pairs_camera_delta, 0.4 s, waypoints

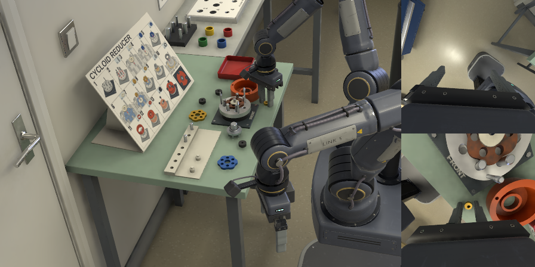R 222 -109 2037, 9 79 60, -66 -40 63, 27. L 159 206 1331, 9 79 61, -19 -59 79, 110. Base. Camera 1186, -9 -79 -61

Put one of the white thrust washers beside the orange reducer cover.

R: position x=-7 y=-45 z=-35 rotation rx=+0.1 ry=+0.0 rz=+0.0 | L: position x=+0 y=+0 z=+0 | base forward=+0 left=+0 turn_left=+0.0
